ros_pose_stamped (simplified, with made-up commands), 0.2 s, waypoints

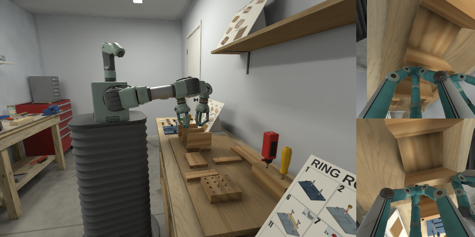R 572 -70 154, -12 2 -99, -66 74 9, 0, tips 0 -7 141, 6 1 142, -4 2 142. L 472 -59 156, 13 -17 -98, 74 67 -2, 0, tips 0 8 147, 6 -4 147, -7 -4 147. Base. Camera 32 -1079 462, 34 91 -22, 94 -35 -1
right_pose: {position: {x: 0.5716, y: -0.0701, z: 0.1543}, orientation: {x: 0.357, y: -0.932, z: -0.029, w: 0.053}}
right_gripper: {position: 0.0000}
right_thumb: {thumb_x: 0.0000, thumb_y: -0.0066, thumb_z: 0.1409}
right_index: {index_x: 0.0056, index_y: 0.0008, index_z: 0.1418}
right_middle: {middle_x: -0.0039, middle_y: 0.0022, middle_z: 0.1415}
left_pose: {position: {x: 0.4719, y: -0.0586, z: 0.1558}, orientation: {x: 0.405, y: 0.908, z: -0.052, w: 0.096}}
left_gripper: {position: 0.0000}
left_thumb: {thumb_x: 0.0000, thumb_y: 0.0075, thumb_z: 0.1466}
left_index: {index_x: 0.0060, index_y: -0.0040, index_z: 0.1472}
left_middle: {middle_x: -0.0069, middle_y: -0.0037, middle_z: 0.1467}
base: {forward: 0.0000, left: 0.0000, turn_left: 0.000}

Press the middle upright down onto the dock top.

right_pose: {position: {x: 0.5714, y: -0.0697, z: 0.1530}, orientation: {x: 0.357, y: -0.932, z: -0.029, w: 0.053}}
right_gripper: {position: 0.0362}
right_thumb: {thumb_x: 0.0000, thumb_y: 0.0164, thumb_z: 0.1229}
right_index: {index_x: -0.0244, index_y: -0.0152, index_z: 0.1108}
right_middle: {middle_x: 0.0241, middle_y: -0.0148, middle_z: 0.1106}
left_pose: {position: {x: 0.4722, y: -0.0588, z: 0.1545}, orientation: {x: 0.404, y: 0.908, z: -0.056, w: 0.096}}
left_thumb: {thumb_x: 0.0000, thumb_y: 0.0042, thumb_z: 0.1449}
left_index: {index_x: 0.0009, index_y: -0.0019, index_z: 0.1445}
left_middle: {middle_x: -0.0020, middle_y: -0.0014, middle_z: 0.1444}
base: {forward: -0.0002, left: -0.0001, turn_left: 0.000}
